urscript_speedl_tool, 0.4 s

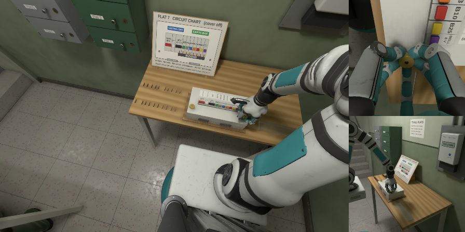R 357 669 328, 0 100 0, 91 0 42, 18, tips 0 -17 145, 16 -5 145, 11 13 146, -10 14 145, -17 -5 146. Base. Camera 760, 0 90 44, 100 0 0

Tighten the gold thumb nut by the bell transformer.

speedl(in_tool([0.000, -0.002, 0.000, 0.01, 0.00, 1.96]), a=5)
rq_move(251)
set_thumb([0.000, 0.000, 0.000])
set_index([0.000, 0.000, 0.000])
set_middle([0.000, 0.000, 0.000])
set_ring([0.000, 0.000, 0.000])
set_little([0.000, 0.000, 0.000])
set_base([0.000, 0.000, 0.000])
